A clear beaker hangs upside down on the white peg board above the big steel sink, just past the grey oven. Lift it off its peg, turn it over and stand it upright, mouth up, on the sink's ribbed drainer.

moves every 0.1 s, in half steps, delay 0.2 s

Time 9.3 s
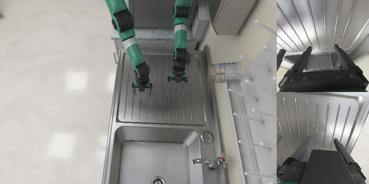C561 R499755382500600500400500506080e478651420 L547755379497588452600500493080e553674464

hold
B505500500
B517500500
B528500500
B530500500
B521500500
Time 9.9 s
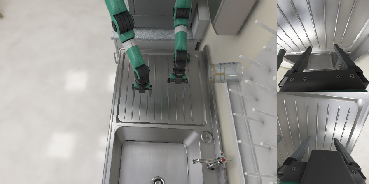C561 R498756376500600500400500506080e478651414 L547755373497588452600500493080e552674458

hold
hold
hold
hold
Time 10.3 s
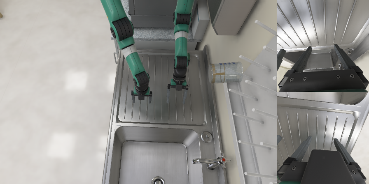C561 R498756370500600500400500506080e478651409 L547755368497588453600500493080e552674452

hold
hold
R488500492e498488486 L508494494494502496500
R475500483497500499500e490490483 L521488488486504493500
R452498467e468506492 L536478482476506486500
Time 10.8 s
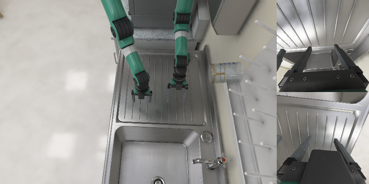C561 R497756370500600500400500506080e478651409 L547755368497588452600499493080e552674452

R433498458495500498500e453516499 L548468476468506482500
R415498453493500499500e445522499 L553458472463508475500
R405498450493500499500e443514495 L555450471462508473500
R400498453491500500500e443512495 L553444472461510472500
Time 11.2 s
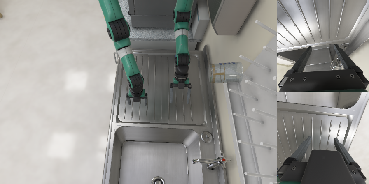C561 R488755364501600498400501506080e472652407 L554750364503579439599489490080e552674457

R397498456492500501500e443510495 L552438474460510470500
R395498462492500501500e445510499 L548434476462510469500
R393496467492500501500e445510500 L545432478461508467500
R390496470492500501500e444510503 L541428479463508466500
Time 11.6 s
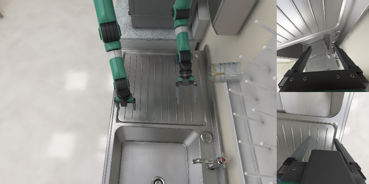C561 R472755357502600493400502506080e462654406 L562741360510563423595471489080e551674462

R390496475493500503500e445506505 L537426481463508466500
R389496482492500506500e449508508 L536422482465508465500
R389496486492500506500e449506510 L533420485465508465500
R387496492492500506500e448506512 L529418487465508465500
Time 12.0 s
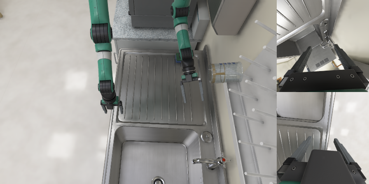C561 R454754352501599489400501506080e453655406 L568729356516543411587452492080e550673465

R388496495494502505500e450506511 L526418489466508463500
R391494501494502505500e452508515 L522416490466506463500
R397494505494502507500e456506515 L521416493466506463500
R413496506496500506500e465502514 L517414494466506463500
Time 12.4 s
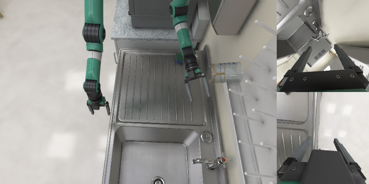C561 R435753351498599485400499506080e444656408 L572715354518522404575434499080e548673466

R434498505496500506500e474504510 L514416496468506462500
R460498505e485502507 L508416499468504462500
Re494502505 L504418500468504462500
L503418503468504462500
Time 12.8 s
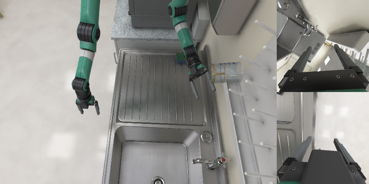C561 R423753352495598483400496506080e439657410 L574702353517500401559420510080e547673466

L500420504468504462500
L496422506468504462500
L494424507468504462500
L492426510468504462500
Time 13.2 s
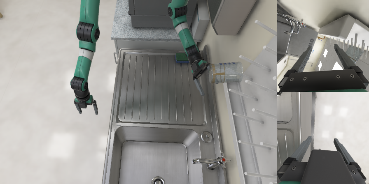C561 R422753352495598483400496507080e439657411 L575688354513479403542412524080e547673464

L491428513469504461500
L489432514469504461500
L487434515468502462500
L485438515468502462500
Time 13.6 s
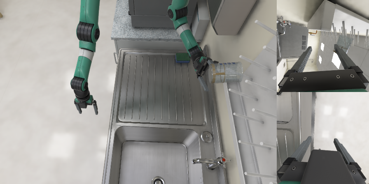C561 R422753352495598483400496507080e439657411 L573676355504461408522411539080e547674461

L484440518468502462500
L484442518469502461500
L485444515470502463500
L485450507474502468500
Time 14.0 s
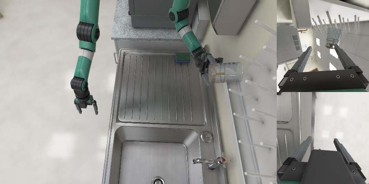C561 R422753352495598483400496507080e439657411 L571666358492446416504416554080e548674457

L488456497480502476500
L492462486487502486500
L495468478
L497476479497500497500
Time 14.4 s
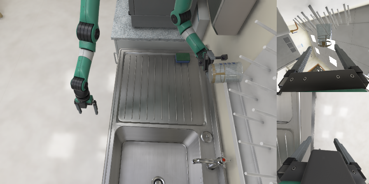C561 R422753352495598483400496507080e439657411 L569659358483438424492424564080e551674453

L499484483
hold
hold
hold
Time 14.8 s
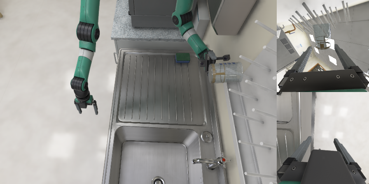C561 R422753352495598483400496507080e439657411 L568655355482437425491425565080e552674451

hold
L502488490
L505476476
L510462458
L511452447501500497500
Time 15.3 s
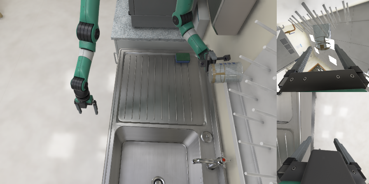C561 R422753352495598483400496507080e439657411 L569654354482437425491425565080e552674451

L511452447
L511456451
L510464458500500500500
L508468464
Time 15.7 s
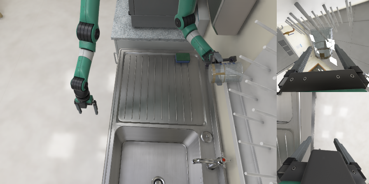C561 R422753352495598483400496507080e439657411 L570646345481437425490425565080e555674445

L505474472
L504480479
L502488486
hold
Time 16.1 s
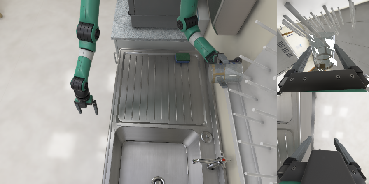C561 R422753352495598483400496507080e439657411 L571642340481437425490425565080e557673441

hold
L502500499500500500492
hold
hold
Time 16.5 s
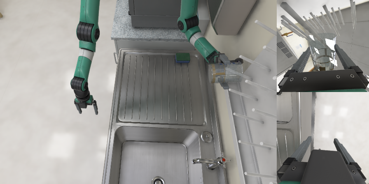C561 R422753352495598483400496507080e439657411 L572641339481437425490425565080e557673440

L500500500500500500492
hold
hold
hold
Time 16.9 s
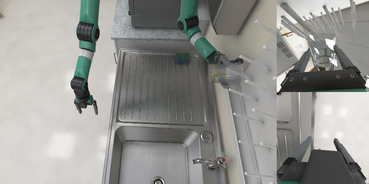C561 R422753352495598483400496507080e439657411 L572641339481437425490425565073e558673440

hold
L494496501
L486490502
L469482503
L453476503501500497500
L433476508500500489500
L414482513498502481500
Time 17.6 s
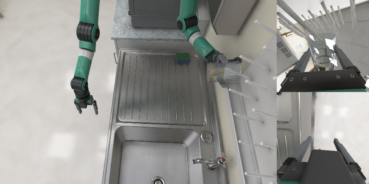C561 R422753352495598483400496507080e439657411 L568638340481437424490425565073e556674442

L393502522496502471500
L377526529495502460500
L374554537495504454500
L377574540494504452500
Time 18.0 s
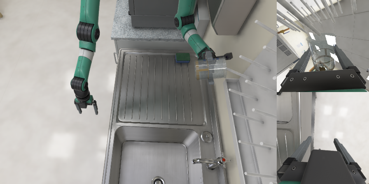C561 R422753352495598483400496507080e439657410 L552638342472440425480427566073e553674447

L385592543493504450500
L393604544493504450500
L400612545495504450500
L404616545495504450500
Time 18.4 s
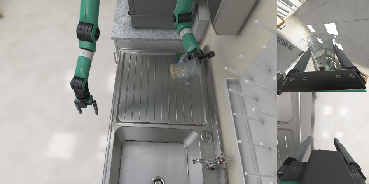C561 R422753352495598483400496507080e439657410 L532651349456447428462438568073e552674453

L410620545495504450500
L414624543495504450500
L420626542495504450500
L424628541495504450500
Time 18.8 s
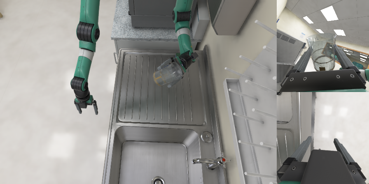C561 R422753352495598483400496507080e439657410 L517671356441460430448452571073e552674456

L428632539495504450500
L432634539495504450500
L438636537495504450500
L441638535495504450500
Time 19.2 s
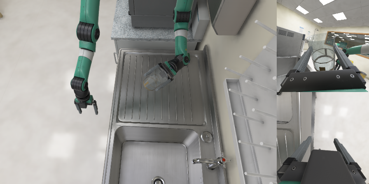C561 R422753352495598483400496507080e439657411 L505692362431476432438471573073e552674455

L450640531495502450500
L459638525496502451500
L471618519497502460500
L483592510497502469500
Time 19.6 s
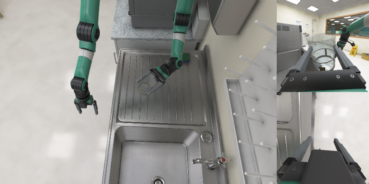C561 R422753352495598483400496507080e439657411 L496717368426495433433493574073e551674449

L492558506500502480500
hold
hold
hold
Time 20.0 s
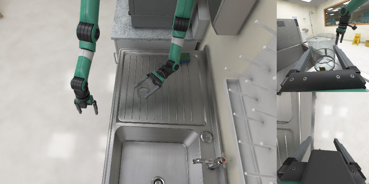C561 R422753352495598483400496507080e439657411 L494726369425503434434501575073e549674441

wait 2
R500504500e499504498 L500502500e500504500
R500512500e499512498 L500512500e500514500
R500528500e499528498 L500526500e500528500
R500544500e498538495 L500544500e498540495
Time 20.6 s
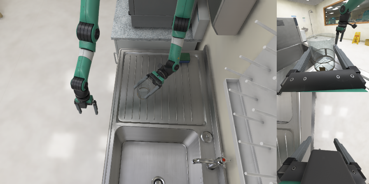C561 R422753352495598483400496507080e439657410 L494727369425504434434501575073e549674441

R500558500e494532481 L500558500e494546476
R499562498e493528475 L499562498e491548471
R499562498e491526471 L499562498e491548471
R499558498e494538483 L499558498e495552485
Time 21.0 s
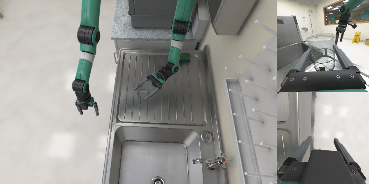C561 R422762352495598483400496507080e438662408 L494736369425504434434501575073e549681438

R500556500e497548493 L500556500e498554495
R500554500e499552498 L500554500e500554500
R500554500e500554500 L500554500e500554500
R500552500e500560504 L500552500e500556504
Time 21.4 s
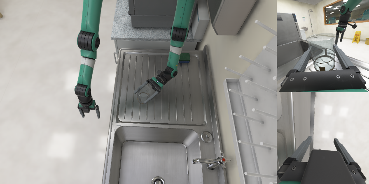C561 R422770352495598483400496507080e438669406 L494744369425503434434501575073e548689436

R500552500e500554500 L500554500e501554502
R500552500e501556502 L500552500e502554504
R500552500e501560506 L500552500e501554506
R500550500e504566514 L500550500e503556512
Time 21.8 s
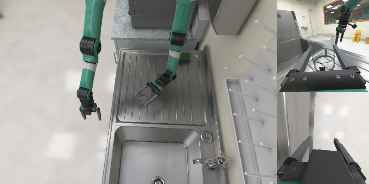C561 R422779352495598483400496507080e438678406 L494753369425504434434501575073e548698436

R500544500e508578527 L500544500e506560528
R500530500e507566525 L500530500e508548532
Re506542517 Le505530522
hold
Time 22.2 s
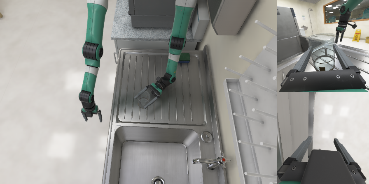C561 R422787352495598483400496507080e439690409 L494761369425504434434501575073e549707440

hold
hold
hold
L500502500500500500510
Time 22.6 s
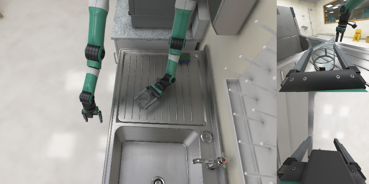C561 R422788352495598483400496507080e439692410 L494761369425504434434501575073e549709441

hold
hold
hold
L503498503
L507496506
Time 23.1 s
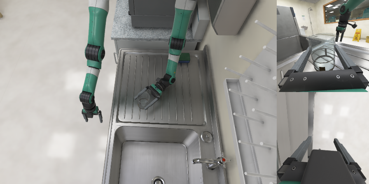C561 R422788352495598483400496507080e439692411 L494762369425504434434501575080e549709441

L515490513
L522480521
L533470529
L541458538
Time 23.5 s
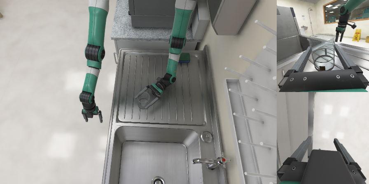C561 R422788352495598483400496507080e439692410 L496760370425504434434501575080e551709446

L548448544
L554438548
L551436545
L541446537
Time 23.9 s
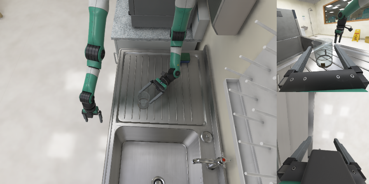C561 R422788352495598483400496507080e439692410 L504753377425504434434501575080e552709462

L526462523
L514478511
hold
hold
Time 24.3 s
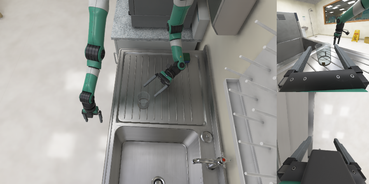C561 R422788352495598483400496507080e439692410 L509745382425504434434501575080e548707471

hold
hold
hold
hold
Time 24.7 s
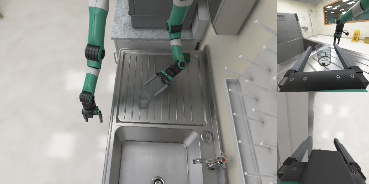C561 R422788352495598483400496507080e439692410 L509745382425504434434501575080e548707471

hold
hold
hold
hold
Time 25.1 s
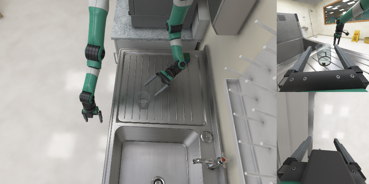C561 R422788352495598483400496507080e439692410 L509745382425503434434501575080e548707471

done
